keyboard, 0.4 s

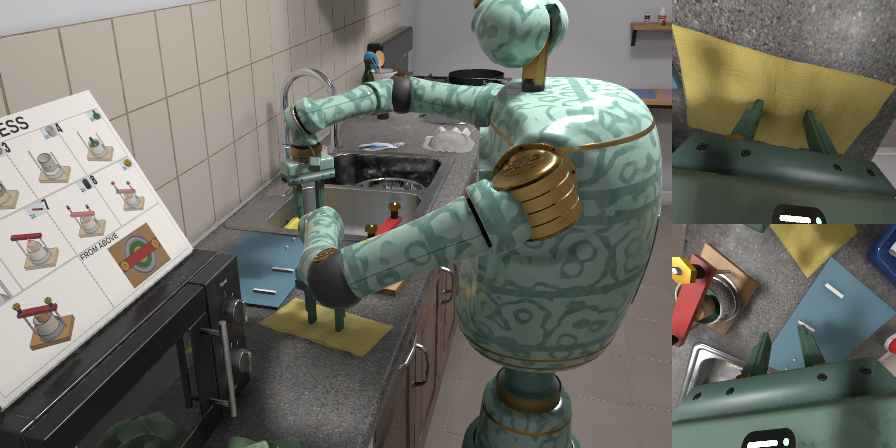R -78 541 1360, 0 100 0, -89 0 -45, 38. L -47 712 1163, 0 100 0, 85 0 -52, 56. Base. Camera 726, -1 39 92, 100 4 0

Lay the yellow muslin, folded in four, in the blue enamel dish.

L> x7
